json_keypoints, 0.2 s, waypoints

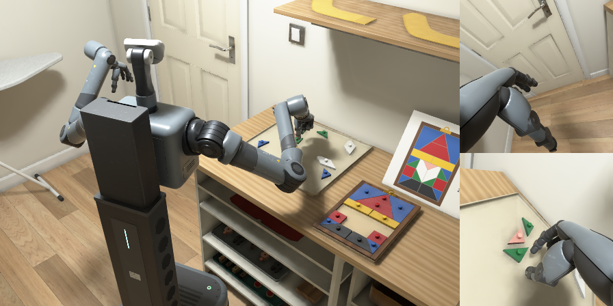R 603 -368 66, -1 -1 -100, 100 -8 -1, 14, tips 17 25 123, 25 68 125, 6 43 74, -13 40 67. L 451 426 228, 0 0 -100, -100 0 0, 96, tips 17 13 122, 29 -106 123, 6 -107 125, -18 -107 121. Base. Camera -999 -796 1105, 74 36 -57, 42 -91 -3
{"right": {"points": [603.8, -366.9, 186.1, 586.0, -366.2, 66.2, 619.7, -369.0, 65.9], "thumb": [17.1, 25.2, 123.1], "index": [25.4, 67.6, 124.9], "middle": [5.6, 43.3, 74.4], "ring": [-13.1, 40.3, 66.7]}, "left": {"points": [450.9, 426.1, 347.9, 392.9, 426.2, 227.9, 508.9, 426.3, 227.8], "thumb": [16.9, 12.6, 122.0], "index": [29.1, -106.0, 123.5], "middle": [5.6, -106.9, 124.6], "ring": [-18.0, -107.0, 121.0]}, "base": [0.0, 0.0, 0.000]}

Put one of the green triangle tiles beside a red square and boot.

{"right": {"points": [623.8, -348.0, 174.9, 607.2, -347.2, 54.9, 640.5, -350.1, 54.9], "thumb": [17.5, 25.3, 123.1], "index": [25.7, 67.6, 124.9], "middle": [5.6, 43.4, 74.0], "ring": [-13.1, 40.3, 66.8]}, "left": {"points": [450.6, 426.1, 348.0, 392.6, 426.1, 228.0, 508.6, 426.1, 228.0]}, "base": [0.0, -0.1, 0.000]}
